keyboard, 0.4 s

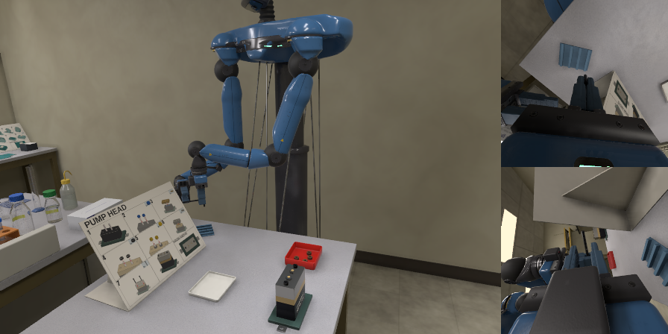R -305 495 1357, 28 0 -96, 0 100 0, 26. L -228 501 1319, 1 100 0, 28 0 -96, 5. Base. Camera 659, -1 26 96, 100 4 0

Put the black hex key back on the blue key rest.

R> d11 s34 L> x5
